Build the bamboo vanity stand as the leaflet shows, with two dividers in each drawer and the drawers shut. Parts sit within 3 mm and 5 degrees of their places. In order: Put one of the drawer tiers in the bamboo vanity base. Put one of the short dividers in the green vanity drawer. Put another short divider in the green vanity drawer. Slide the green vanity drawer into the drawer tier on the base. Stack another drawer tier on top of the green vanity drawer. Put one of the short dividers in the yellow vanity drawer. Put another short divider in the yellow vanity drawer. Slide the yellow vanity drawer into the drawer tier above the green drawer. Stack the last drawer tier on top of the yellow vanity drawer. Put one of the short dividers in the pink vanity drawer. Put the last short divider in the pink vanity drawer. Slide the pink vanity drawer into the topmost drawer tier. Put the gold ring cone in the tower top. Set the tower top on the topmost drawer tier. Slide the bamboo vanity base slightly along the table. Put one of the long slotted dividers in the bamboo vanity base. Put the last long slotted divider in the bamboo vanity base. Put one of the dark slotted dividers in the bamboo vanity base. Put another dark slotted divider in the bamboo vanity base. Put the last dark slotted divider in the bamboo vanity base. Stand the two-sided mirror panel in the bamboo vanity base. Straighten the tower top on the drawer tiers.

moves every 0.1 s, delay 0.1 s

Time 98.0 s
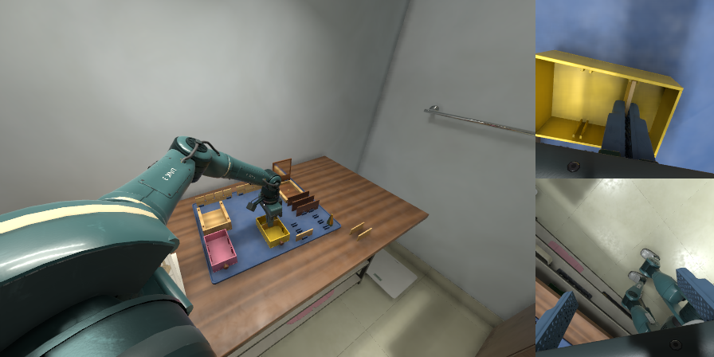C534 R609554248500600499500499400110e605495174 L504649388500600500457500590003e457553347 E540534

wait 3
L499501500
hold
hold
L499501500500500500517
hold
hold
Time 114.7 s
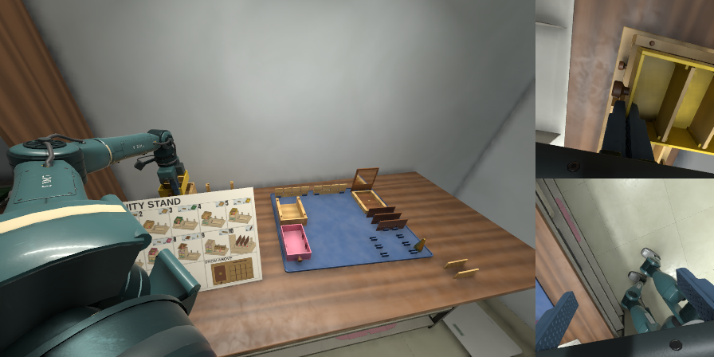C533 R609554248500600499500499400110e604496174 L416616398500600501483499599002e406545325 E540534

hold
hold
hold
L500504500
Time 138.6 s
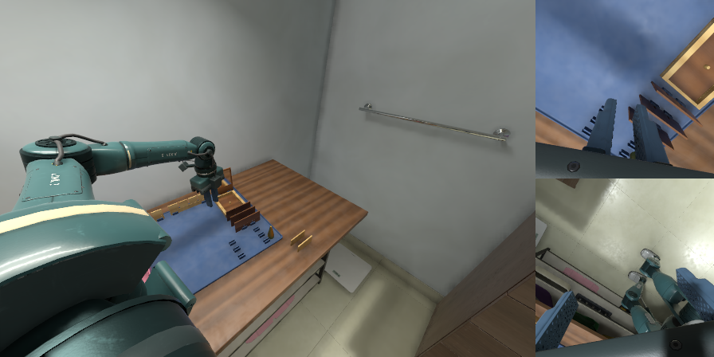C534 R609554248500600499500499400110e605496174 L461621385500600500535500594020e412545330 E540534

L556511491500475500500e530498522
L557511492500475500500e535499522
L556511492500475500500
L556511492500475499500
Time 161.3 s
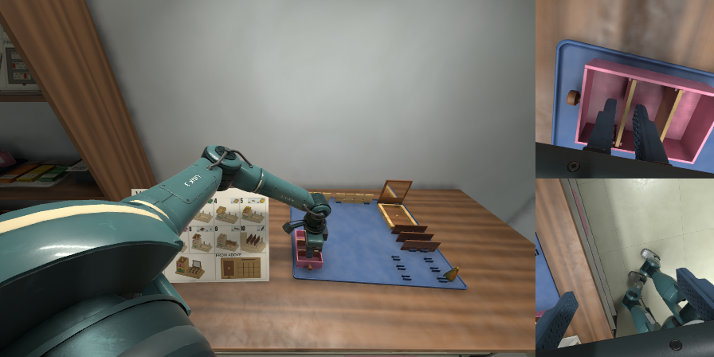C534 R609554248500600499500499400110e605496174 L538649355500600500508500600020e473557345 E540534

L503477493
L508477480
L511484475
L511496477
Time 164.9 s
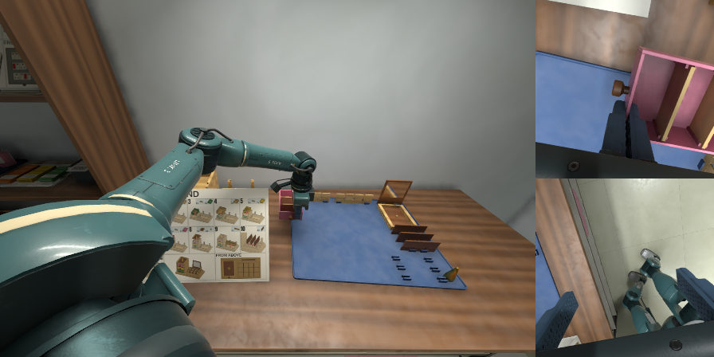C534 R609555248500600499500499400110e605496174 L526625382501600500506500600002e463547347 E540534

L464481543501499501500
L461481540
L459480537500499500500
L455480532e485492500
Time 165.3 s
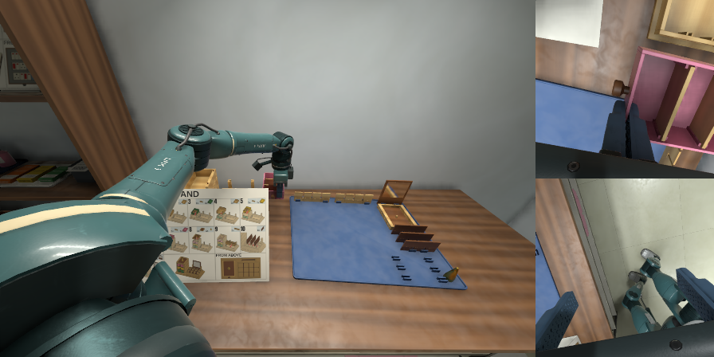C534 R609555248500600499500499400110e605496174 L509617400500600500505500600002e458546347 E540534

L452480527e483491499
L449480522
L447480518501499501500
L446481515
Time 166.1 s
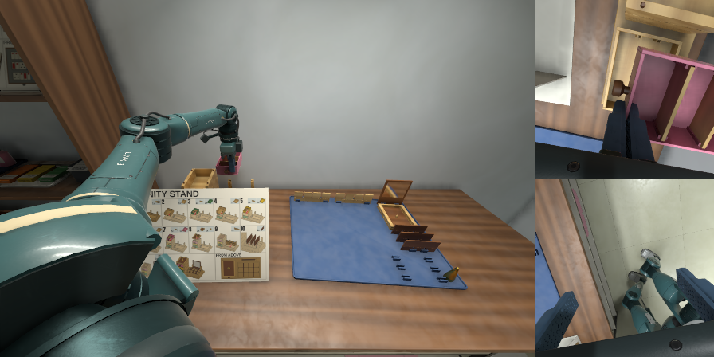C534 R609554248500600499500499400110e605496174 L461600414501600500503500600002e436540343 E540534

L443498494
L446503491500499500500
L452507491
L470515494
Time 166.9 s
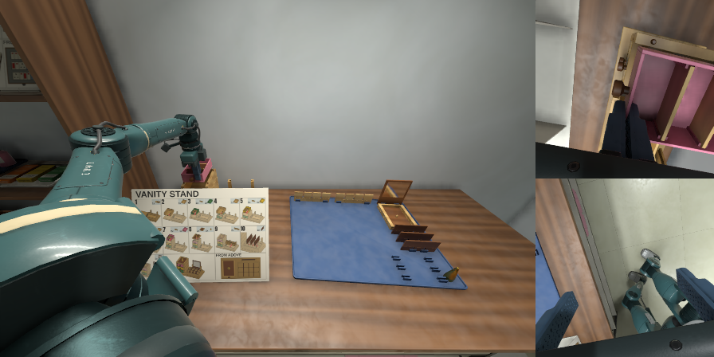C534 R609554248500600499500499400110e605496174 L434609410500600500502500600002e422543337 E540534

hold
hold
hold
hold
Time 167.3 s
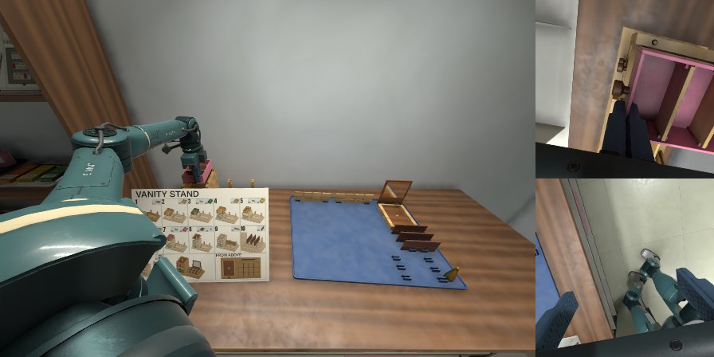C534 R609554248500600499500499400110e605496174 L434610410500600500502500600002e422544337 E540534

L500500500
L500502500
L501503500500499500500
L501503500
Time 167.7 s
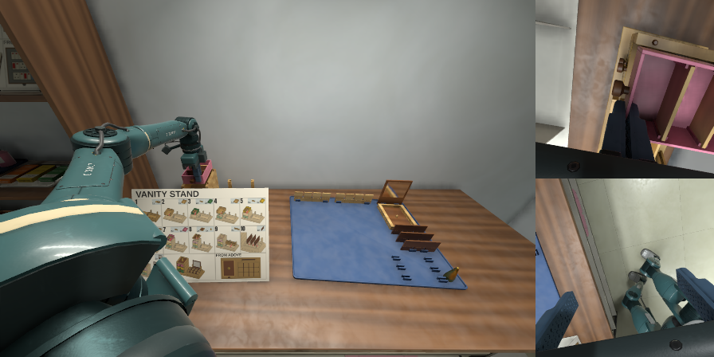C534 R609554248500600499500499400110e605496174 L434610410500600500501500600002e422544337 E540534

L500504499
L500505499
L500505500
L500505501
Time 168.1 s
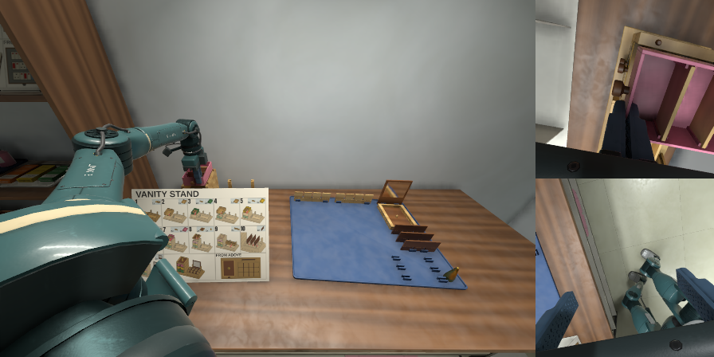C534 R609554248500600499500499400110e605496174 L434612410500600500501500600002e422544337 E540534

L500505500
L500505500
L500505500
L500505500
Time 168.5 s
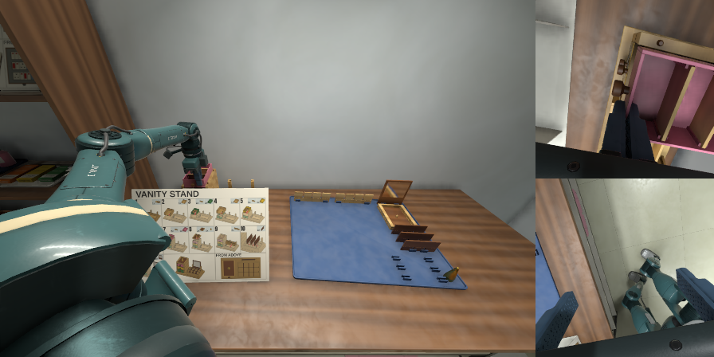C534 R609554248500600499500499400110e605496174 L434615410500600500501500600002e422545337 E540534

L500505500
L500505500
L500505500
L500505500
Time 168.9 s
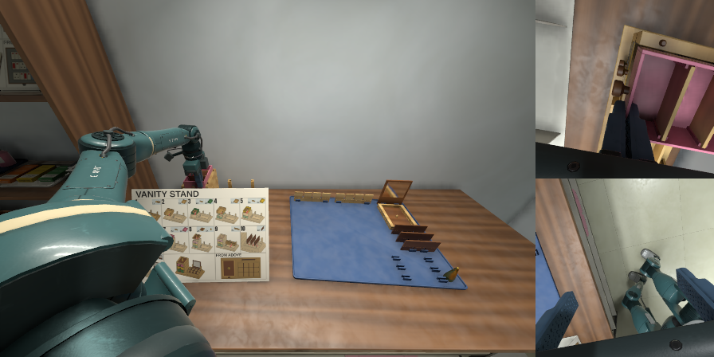C534 R609554248500600499500499400110e605496174 L434617410500600500501500600002e423546337 E540534

L500505500
L500505500
L500505500
L500505500
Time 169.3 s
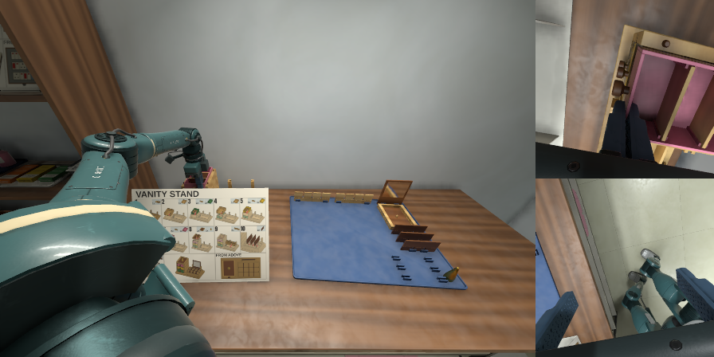C534 R609554248500600499500499400110e605496174 L434620410500600500501500600002e423547338 E540534

L500505501
L500505501
L500505501
L500505501
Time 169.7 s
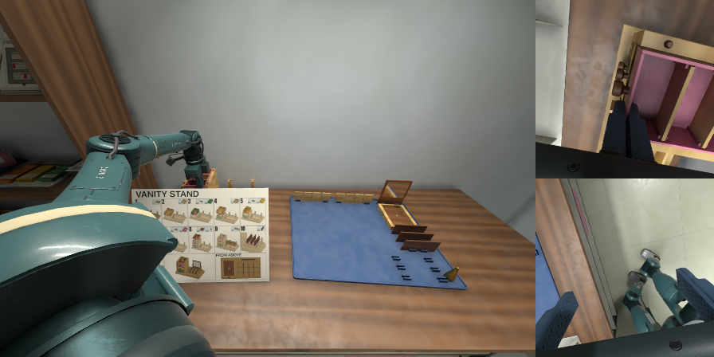C534 R609554248500600499500499400110e605496174 L434622410500600500501500600002e424548338 E540534

L500504500
L500502500
hold
hold
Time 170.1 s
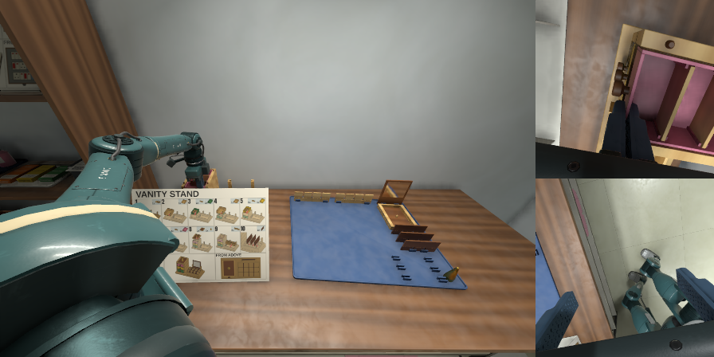C533 R609554248500600499500499400110e605496174 L434623411500600500501500600002e425548338 E540534

L500500500500500500520
hold
hold
hold
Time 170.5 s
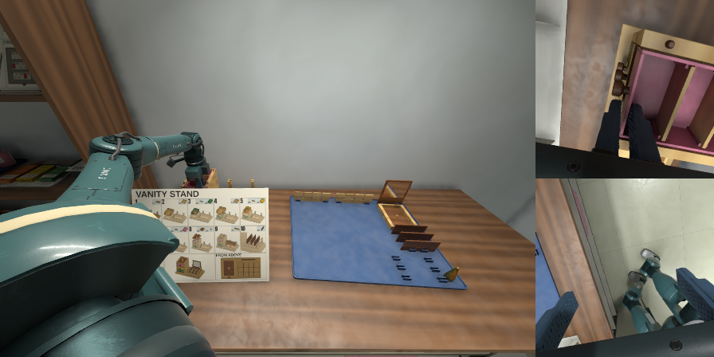C534 R609554248500600499500499400110e605496174 L434623411500600500501500600019e425548338 E540534

hold
hold
L500495500
L500487500
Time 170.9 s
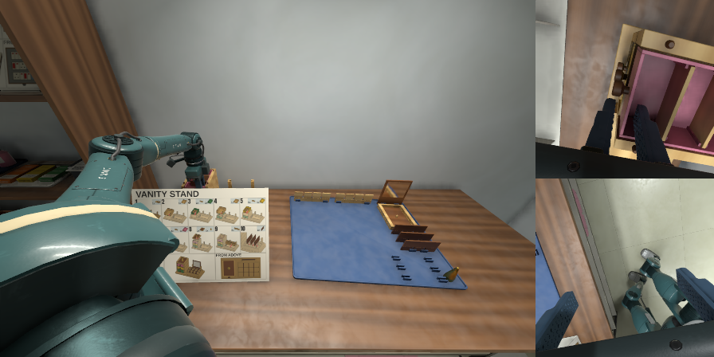C534 R609554248500600499500499400110e605496174 L434622411500600500501500600022e425548338 E540534

L500479500e494488497
L500473500
L500474500
L500481499
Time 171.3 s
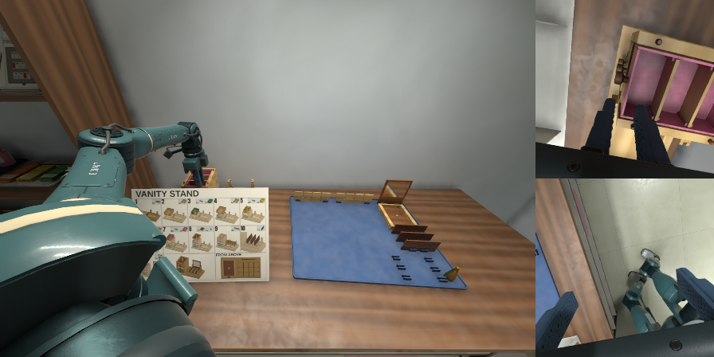C533 R609554248500600499500499400110e605496174 L434611411500600501501499600022e422543337 E540534

L500489500
hold
L500499500
hold
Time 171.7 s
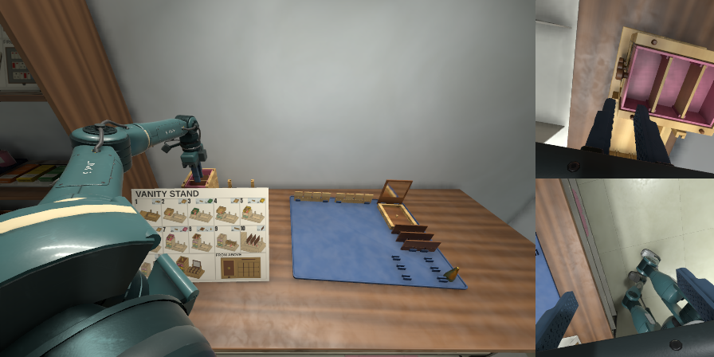C534 R609554248500600499500499400110e605496174 L434609410500600500501500600022e422542337 E540534

L500500500
hold
B502498498
B506494492
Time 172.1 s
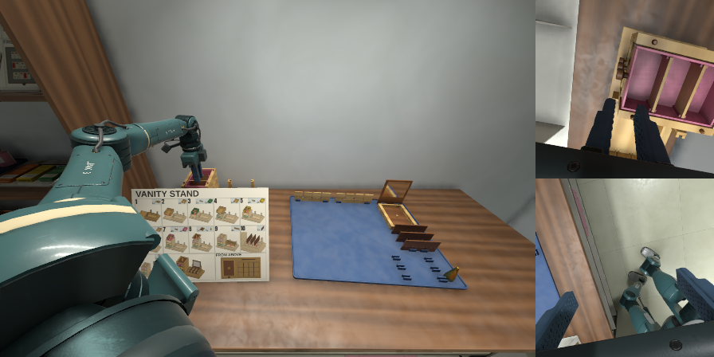C534 R609554248500600499500499400110e605496174 L434609410500600500501500600022e422542337 E540534

B512487483
B518481474
B523475468
B528471462
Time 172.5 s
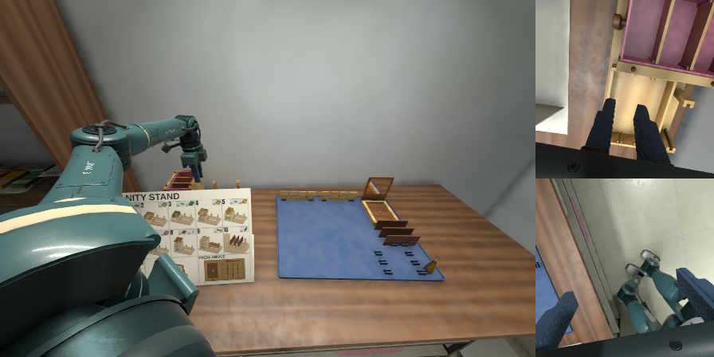C534 R609554248500600499500499400110e605496174 L434609410500600500501500600022e422542337 E540534

B531467458
B532465455
B531465454
B531466455
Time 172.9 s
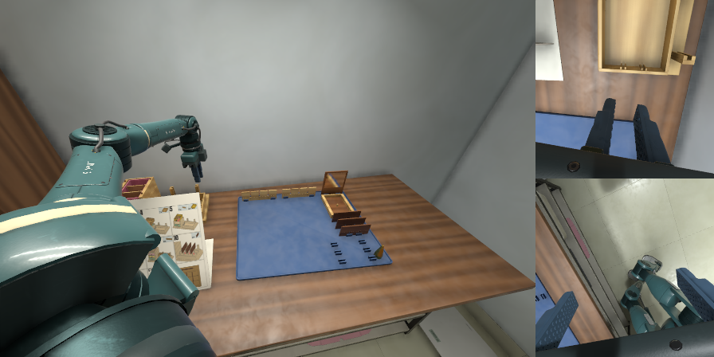C534 R609554248500600499500499400110e605496173 L434609410500600500501500600022e422542337 E540534

B529468459
B526472464
B521477470
B516482477
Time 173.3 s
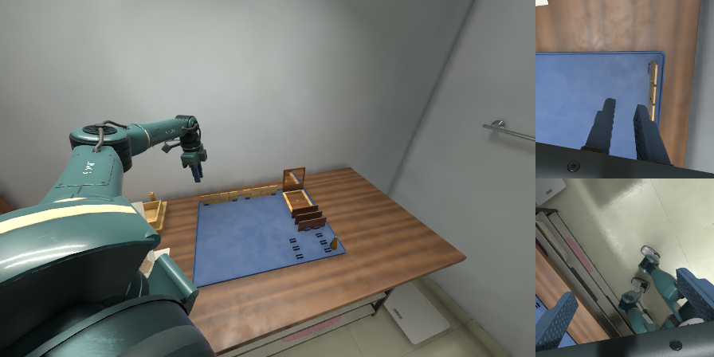C534 R609554248499600499500499400110e604496174 L434608410500600500501500600022e421542337 E540534

B511489485
B505496493
B507498493
B517496483
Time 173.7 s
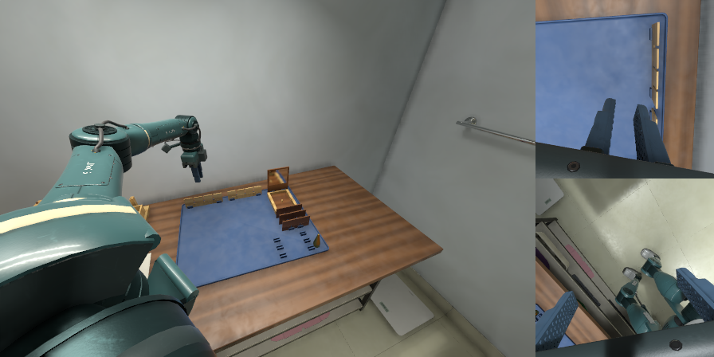C533 R609554248500600500500500400110e605496174 L434609411500600500501500600022e422542337 E540534

B531491470
B543487459
B551484451
B556482446
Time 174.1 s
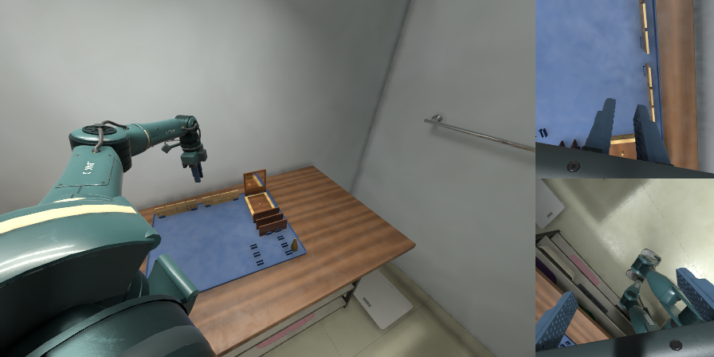C534 R609554248500600499500499400110e605496173 L434609410500600500501500600022e422542337 E540534

B558482444
B555483446
B549484452
B541487460
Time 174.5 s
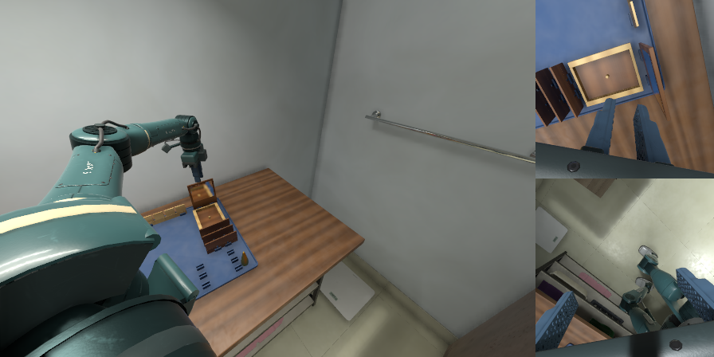C534 R609554248499600499500499400110e604496173 L434609410500600500501500600022e421542336 E540534

B530491470
B517495483
hold
hold
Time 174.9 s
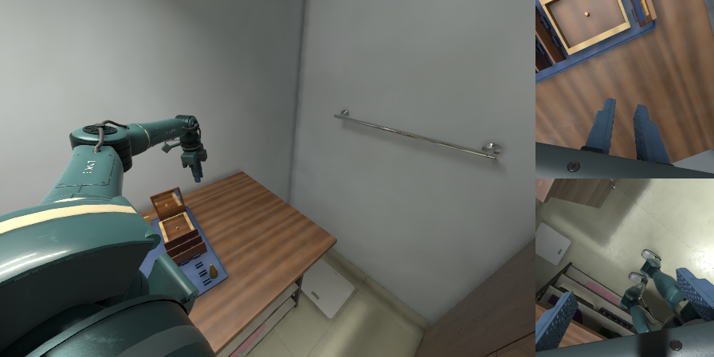C534 R609554248499600499500499400110e604496173 L434609410500600500501500600022e421542337 E540534

hold
hold
hold
hold
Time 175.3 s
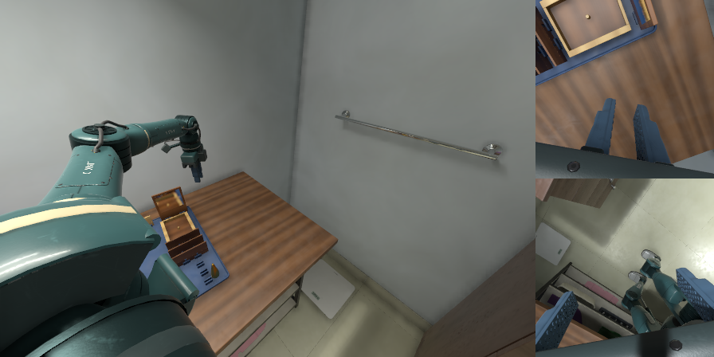C534 R609554248500600499500499400110e605496174 L434609410500600500501500600022e421542337 E540534

hold
hold
hold
L503503491500506500500
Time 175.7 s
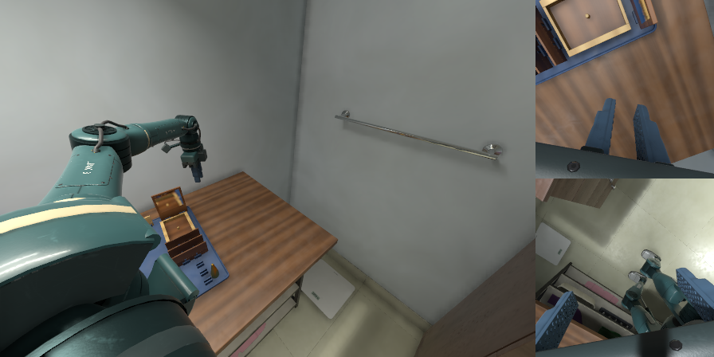C534 R609554248500600499500499400110e605496174 L434609410500600500501500600022e422542337 E540534

L507506479500513500500
L511509467500520500500
L514513459500526500500
L516515453500530500500
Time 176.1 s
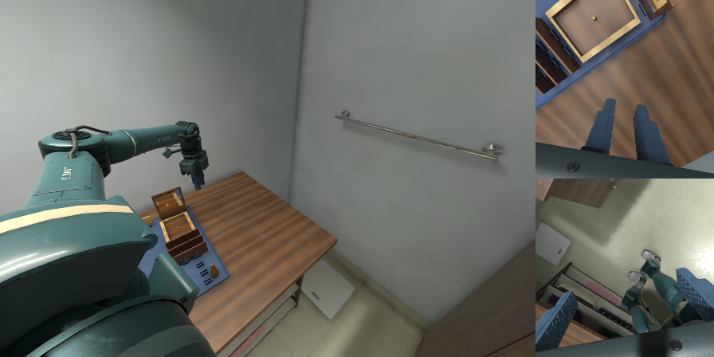C534 R609554248500600499500499400110e605496174 L439613397500600501530499595022e410544329 E540534

L518515449499532500500
L518515448499533500500
L518516448499533500500
L518516449499532500500
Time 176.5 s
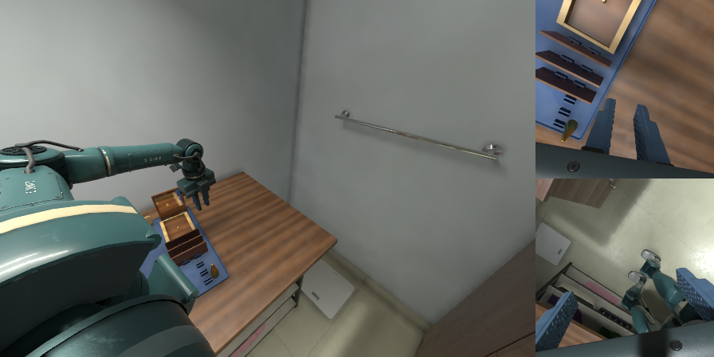C534 R609554248500600499500499400110e605496174 L446619375500600501572500570022e400545318 E540534

L517516448499532500500
L517516448499532499500e490504484
L517516449499532499500
L517514454500530500500
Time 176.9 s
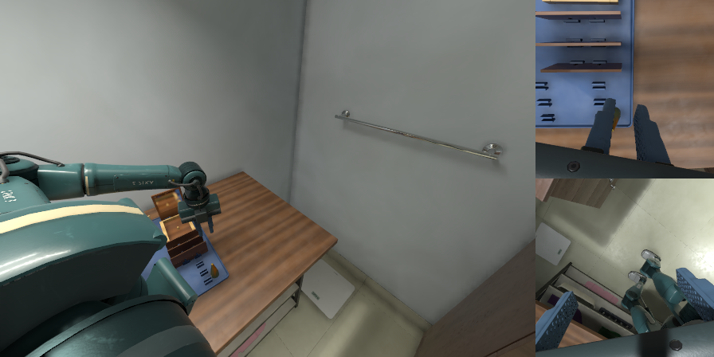C534 R609554248500600499500499400110e605496174 L454626352500600501596500527022e395546312 E540534

L514514460500526500500
L509518474499517500500
L504521487499508500500
L502517495
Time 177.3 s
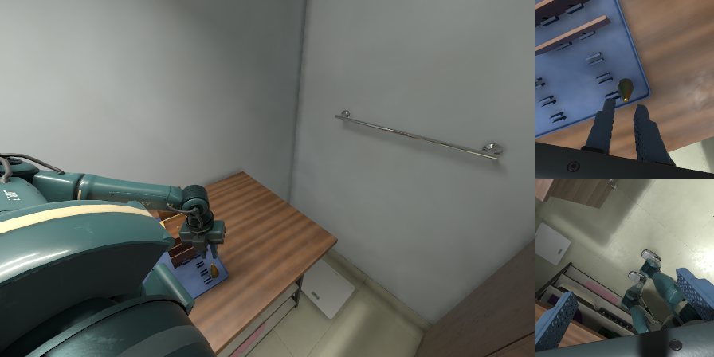C533 R609554248500600499500499400110e605495174 L458634340500600501600500499022e396545313 E540534

L500511499
L500505501
L500502500
hold
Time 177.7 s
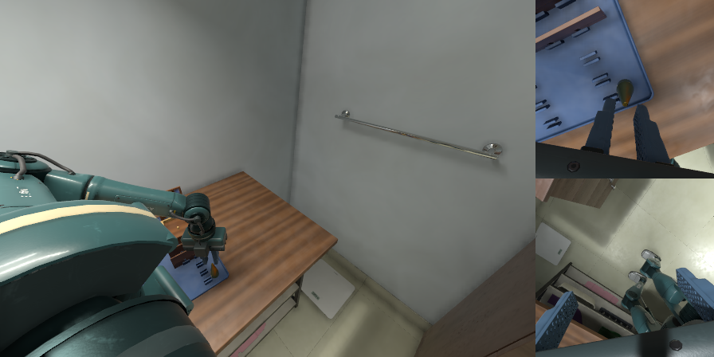C534 R609554248500600499500499400110e605496174 L458637340500600501600500499022e397545315 E540534

hold
L500500500500500500516
hold
hold
hold
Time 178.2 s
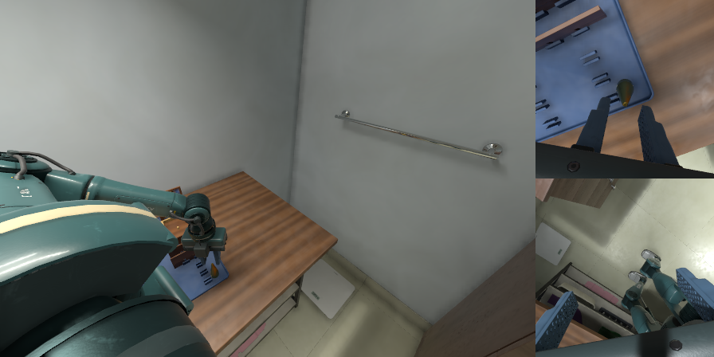C534 R609554248500600499500499400110e605496174 L458637339500600501600500499038e397545315 E540534

L500501500
L500508500
L500516501
L500519501
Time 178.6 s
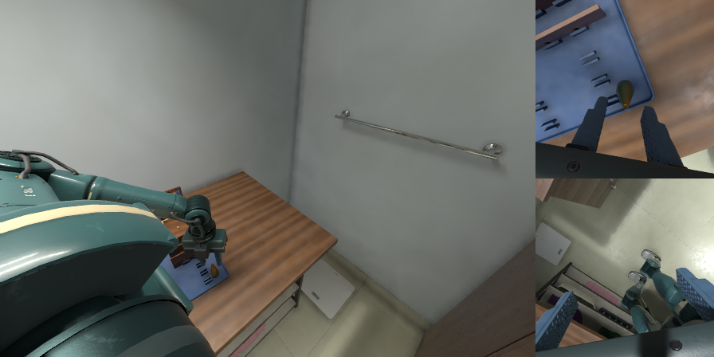C533 R609554248500600499500499400110e605496174 L458641340500600501600500499038e399546317 E540534

L500520500
L500520500
L500520500
L500518500
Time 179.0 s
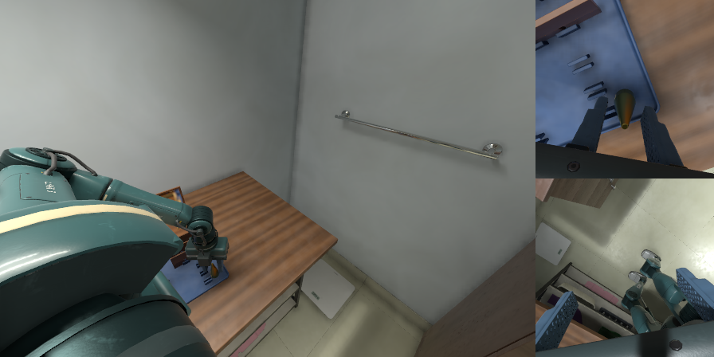C534 R609554248500600499500499400110e605496174 L458650340500600501600500499038e403547322 E540534

L500515500
L500508500
hold
L499508500
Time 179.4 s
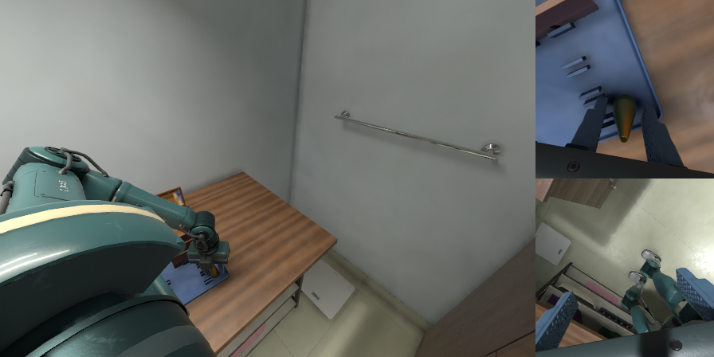C533 R609554248500600500500500400110e605496174 L458652340498600501600502499038e405548324 E540534

hold
L500507500499501498497
L500501500499503498500
L501495501499507498500
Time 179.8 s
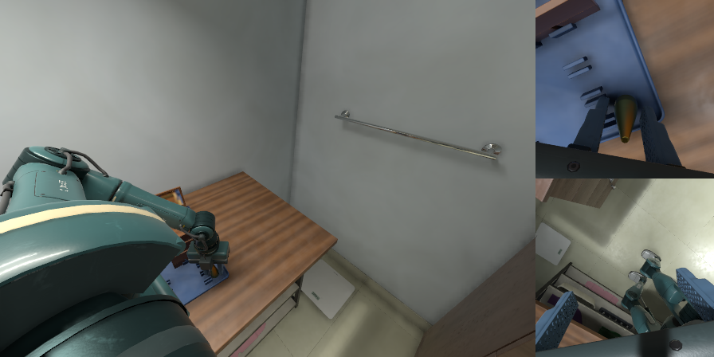C533 R609554248500600499500499400110e605496174 L458652340498600501600502498035e405547323 E540534

L501493501500521498500
L500495499500535499500
L500499500500542499500
L500501500500542500500
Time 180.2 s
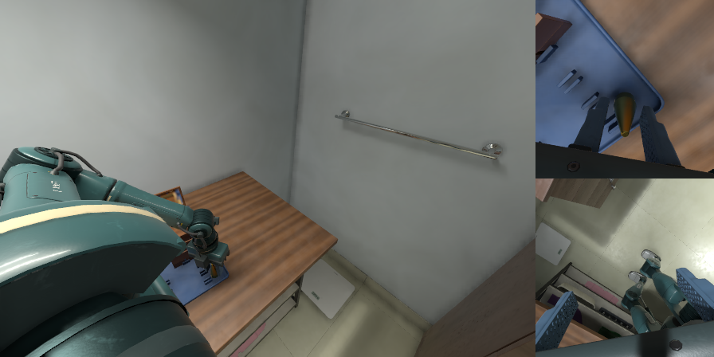C533 R609554248500600499500499400110e605496174 L458650340500600501588500453035e403547322 E540534

L500502500500537500500
L500504500500531500500
L500508501500518500500
L500510501
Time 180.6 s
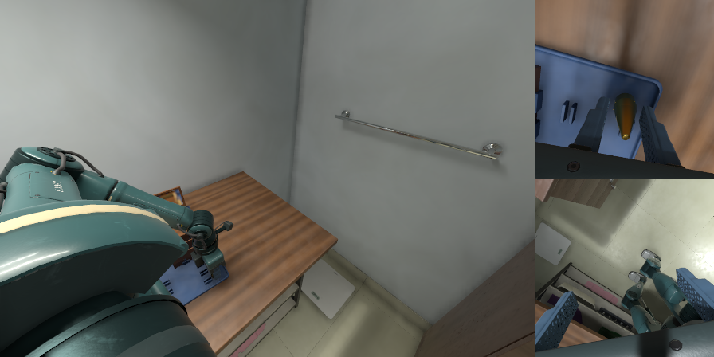C533 R609554248500600499500499400110e605495174 L458652340500600501560501420035e404547323 E540534

hold
hold
L500500500
hold
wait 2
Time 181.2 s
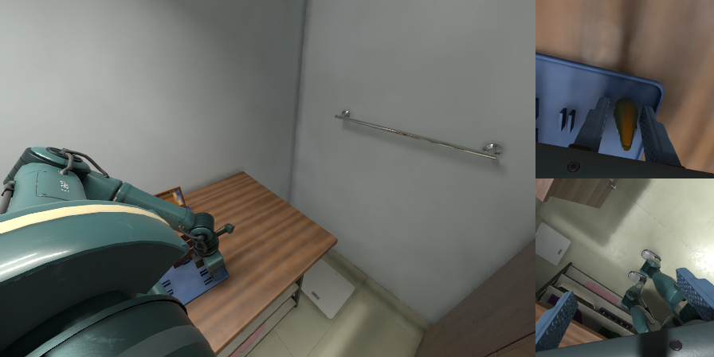C534 R609554248500600499500499400110e605496174 L458654340500600501560501420035e405548324 E540534

L500500500500500500465
hold
hold
hold
hold
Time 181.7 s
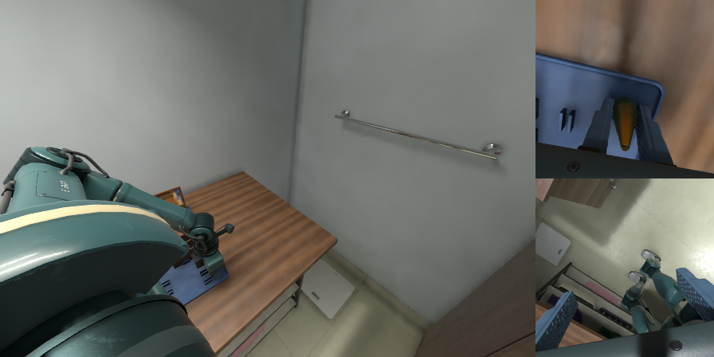C534 R609554248500600499500499400110e605496174 L458654340500600501559501420025e405548324 E540534

hold
L500494500
L500484500
L495473505500495500500
L487464513500488500500
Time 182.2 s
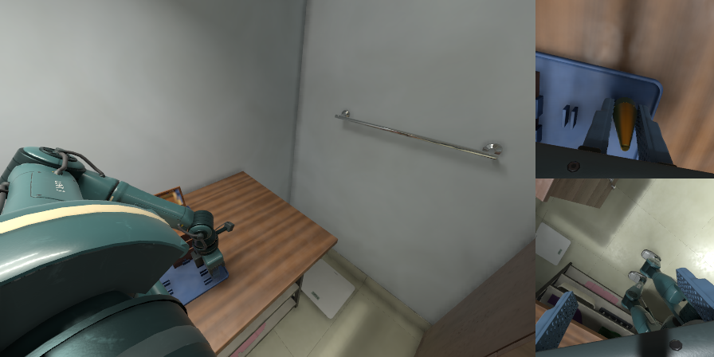C534 R609554248500600499500499400110e605496174 L458649340500600501560501420025e401546320 E540534

L478462521500480500500
L470465529500472500500
L465475535500467500500
Re501500500 L461486539500464500500e494502490
